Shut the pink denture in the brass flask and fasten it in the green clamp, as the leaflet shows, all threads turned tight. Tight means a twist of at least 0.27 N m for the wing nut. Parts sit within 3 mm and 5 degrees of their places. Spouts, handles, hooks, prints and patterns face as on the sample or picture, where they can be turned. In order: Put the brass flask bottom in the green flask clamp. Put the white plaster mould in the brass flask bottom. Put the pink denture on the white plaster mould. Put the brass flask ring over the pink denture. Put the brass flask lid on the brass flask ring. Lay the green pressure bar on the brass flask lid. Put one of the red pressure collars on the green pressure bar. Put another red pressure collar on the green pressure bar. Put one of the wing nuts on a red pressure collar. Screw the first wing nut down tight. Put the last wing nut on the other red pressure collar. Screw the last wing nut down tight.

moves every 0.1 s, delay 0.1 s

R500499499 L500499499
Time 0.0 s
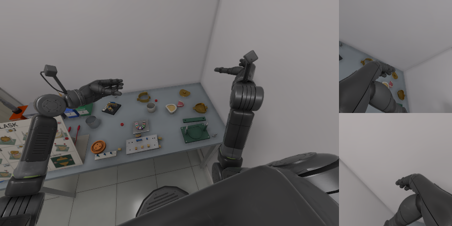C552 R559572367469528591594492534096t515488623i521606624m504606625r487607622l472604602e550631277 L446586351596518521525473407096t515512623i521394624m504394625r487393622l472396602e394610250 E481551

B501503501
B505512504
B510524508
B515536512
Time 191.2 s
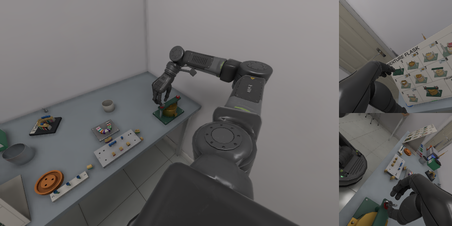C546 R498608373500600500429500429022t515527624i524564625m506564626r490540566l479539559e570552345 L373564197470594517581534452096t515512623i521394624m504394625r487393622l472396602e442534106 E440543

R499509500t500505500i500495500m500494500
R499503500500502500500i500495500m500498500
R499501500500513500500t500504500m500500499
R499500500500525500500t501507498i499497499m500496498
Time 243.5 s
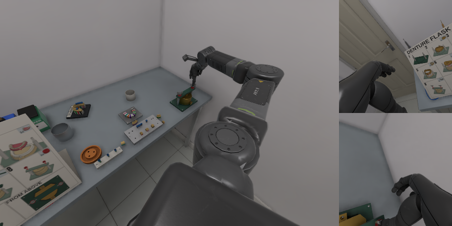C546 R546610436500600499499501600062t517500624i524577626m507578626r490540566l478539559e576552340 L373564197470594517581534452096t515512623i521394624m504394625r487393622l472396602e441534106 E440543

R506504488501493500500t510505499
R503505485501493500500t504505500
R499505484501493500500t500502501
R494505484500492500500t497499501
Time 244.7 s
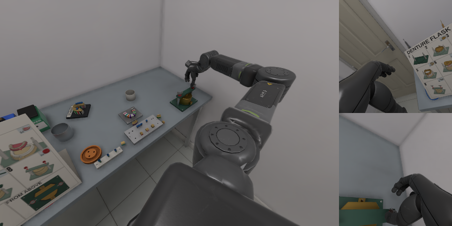C546 R539611428500600500468500595047t515516624i524577626m507578626r490540566l478539559e581552336 L373564197470594517581534452096t515512623i521394624m504394625r487393622l472396602e441534106 E440543

R499499513500492500500
R503499513500492500500t500505500
R508500510500492500500
R512500507501492500500t495508500
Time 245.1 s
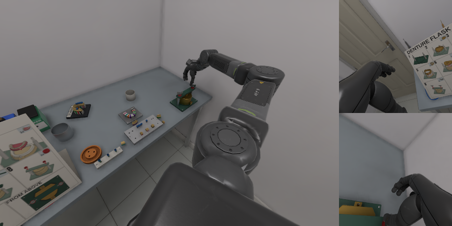C546 R538611433500600499458501591052t519511625i524577626m507578626r490540566l478539559e576553340 L373564197470594518581534452096t515512623i521394624m504394625r487393622l472396602e441534106 E440543

R515500502501492500500
R515500496501492500500t492505500
R513500491500492499500
R510500486500492499500t493498500
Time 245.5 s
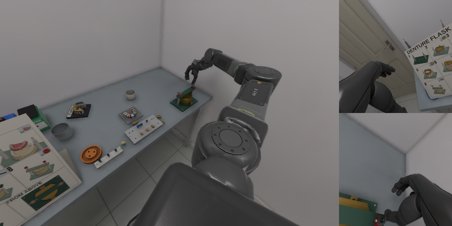C546 R543611434499600500448500585042t518521625i524577626m507578626r490540566l478539559e576554340 L373564197470594517581534452096t515512623i521394624m504394625r487393622l472396602e442534106 E440543

R504500483499492500500t495495500
R499500482499492500500t498493500
R493500483500492500500t501492500
R489500486500492500500t502492500e506503494
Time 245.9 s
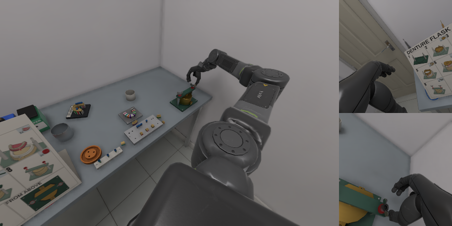C546 R545611429500600500439500579041t510522624i524577626m507578626r490540566l478539559e580554337 L373564197470594517581534452096t515512623i521394624m504394625r487393622l472396602e441534106 E440543

R486499489500492500500t503492500e502505499
R483499494499492500500t505493500
R482499499500492500500t507494500
R482499503500492500500t508497501
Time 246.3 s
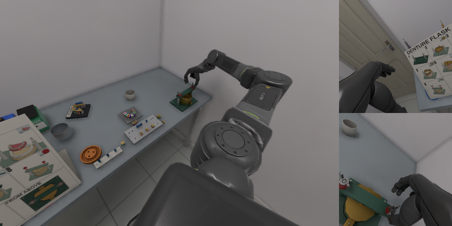C546 R540611425500600500431500572048t509515624i524577626m507578626r490540566l478539559e581555336 L373564197470594517581534452096t515512623i521394624m504394625r487393622l472396602e441534106 E440543

R484499507500493500500t509500501
R488499511499493500500t509504501
R493500513499492500500t508509501
R498500514500492500500t504513500
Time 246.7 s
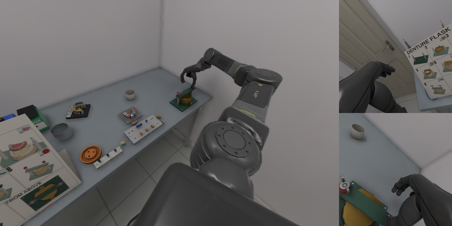C546 R536612427500600499423501564058t516504624i524577626m507578626r490540566l478539559e576556341 L373564197470594518581534452096t515512623i521394624m504394625r487393622l472396602e441534106 E440543

R503500512501492500500t499516500
R508500510501492500500t496517500
R512500506501492500500t490514499
R515500502501492500500t487510499
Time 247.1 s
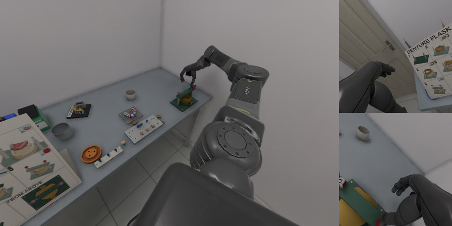C546 R537611431500600499417501555048t529514624i524577626m507578626r490540566l478539559e569556346 L373564197470594518581534452096t515512623i521394624m504394625r487393622l472396602e441534107 E440543

R515500495500492500500t486505499
R513501490500492500500t487499500
R510501486500492500500t489494501
R505501483500491500500t493490501
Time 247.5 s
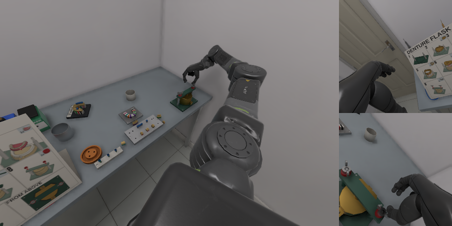C546 R542611430500600500411500546034t516528622i524577626m507578626r490540566l478539559e569556346 L373564197470594517581534452096t515512623i521394624m504394625r487393622l472396602e442534106 E440543

R499500482500492500500t497488501
R493499483500492500500t501487501
R491499487499493500500t506488502
R490500491499494500500t509491502
